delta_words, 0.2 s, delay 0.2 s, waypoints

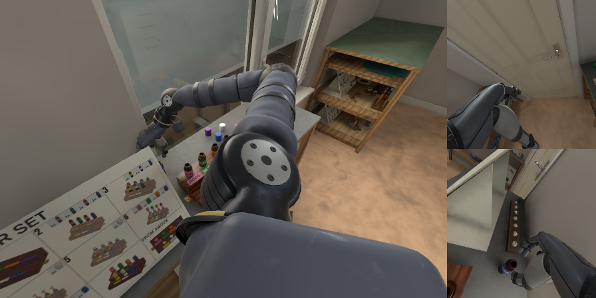R -242 518 458, 0 100 0, -89 -1 -45, 40, tips 15 19 124, 24 74 125, 6 74 125, -10 40 66, -22 39 60. L -452 148 -305, 0 100 0, 97 0 -22, 96, tips 15 12 123, 21 -106 124, 4 -106 125, -13 -107 122, -28 -104 102. Base. Head -77 46. Camera 624, 0 72 69, 100 0 0

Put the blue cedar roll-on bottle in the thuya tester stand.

R right 1 down 47 ccw 1 close 19t500509500i499490500m500490500r500500500l500500500 B500500500 E500500
